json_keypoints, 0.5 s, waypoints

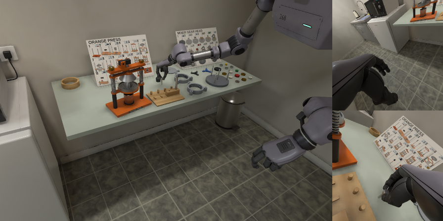R 425 -549 867, 0 -1 -100, 77 -64 0, 10, tips 15 34 125, 22 59 126, 5 59 125, -12 41 58, -27 38 54. L 200 256 947, -14 -15 -98, -99 10 12, 59, tips 15 -9 124, 24 -84 125, 5 -84 126, -11 -40 66, -27 -37 60. Base. Camera 654 650 1479, -18 -79 -58, -98 18 6
{"right": {"points": [425.4, -548.2, 986.7, 414.1, -539.3, 866.7, 436.8, -558.3, 866.8], "thumb": [14.6, 34.4, 124.6], "index": [21.5, 59.2, 125.9], "middle": [5.0, 58.9, 125.0], "ring": [-11.6, 41.0, 58.3], "little": [-27.2, 37.9, 53.6]}, "left": {"points": [216.7, 274.3, 1064.9, 160.9, 259.8, 952.4, 239.4, 251.8, 942.6], "thumb": [15.1, -9.5, 124.3], "index": [23.9, -83.9, 125.4], "middle": [5.0, -83.9, 125.7], "ring": [-11.3, -40.2, 65.9], "little": [-27.0, -37.2, 59.7]}, "base": [0.0, 0.0, 0.000]}

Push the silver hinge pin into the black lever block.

{"right": {"points": [441.0, -478.1, 1023.7, 436.9, -506.4, 906.7, 453.7, -516.6, 910.3], "thumb": [17.2, 52.4, 118.1], "index": [20.5, 47.7, 121.9], "middle": [5.0, 52.1, 122.0], "ring": [-11.6, 42.9, 55.7], "little": [-27.3, 39.3, 51.6]}, "left": {"points": [216.7, 274.3, 1064.9, 161.0, 259.8, 952.4, 239.3, 251.8, 942.6], "thumb": [15.0, -9.7, 124.3], "index": [24.1, -84.3, 125.4], "middle": [5.0, -83.8, 125.7], "ring": [-11.6, -40.8, 65.2], "little": [-27.1, -37.2, 59.4]}}
